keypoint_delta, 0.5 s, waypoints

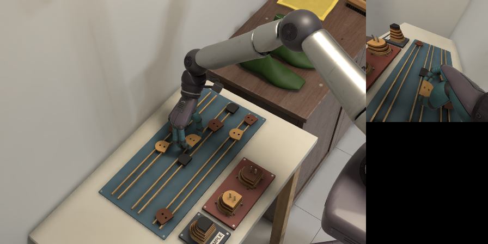R -43 1178 864, 24 95 -21, -72 3 -69, 40, tips 15 19 124, 24 73 125, 7 75 125, -10 40 61, -21 40 55. Base. Camera 1211, -5 78 62, 100 6 0

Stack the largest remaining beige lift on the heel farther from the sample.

R612444382452512521474508542t500511498i500495499m500494499r500501496l500501497
